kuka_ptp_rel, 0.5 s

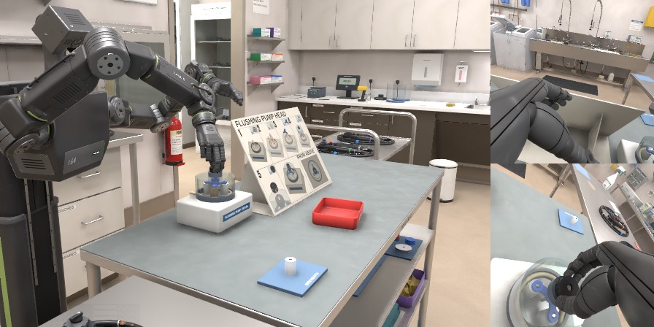R joints 131 -5 -129 86 108 -81 126, 523 3 1052, 0 0 -100, 61 -79 0, 23, tips 13 22 104, 20 57 105, 6 58 105, -8 33 49, -18 33 45. L joints 8 75 28 122 95 -62 60, 455 302 1199, 26 -75 -61, -96 -23 -14, 81, tips 13 10 103, 18 -89 104, 3 -89 105, -11 -90 102, -24 -88 86. Torso joints 703. Base. Camera 898 -1101 1345, -25 94 -24, 97 26 1

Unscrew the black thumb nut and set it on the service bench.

R: PTP_REL {A1 -0.06, A2 12.74, A3 3.94, A4 14.22, A5 -17.57, A6 15.39, A7 -20.59}
R: GRIP(8.0)
R: SET_thumb({thumb_x 0.5, thumb_y 4.5, thumb_z -2.4})
R: SET_index({index_x -0.1, index_y -2.4, index_z -0.1})
R: SET_middle({middle_x -0.7, middle_y -1.1, middle_z -0.3})
R: SET_ring({ring_x 0.1, ring_y 0.9, ring_z -1.6})
R: SET_little({little_x -0.2, little_y 1.1, little_z -1.6})
L: PTP_REL {A1 0.13, A2 0.28, A3 -0.22, A4 -0.07, A5 0.11, A6 0.19, A7 0.08}
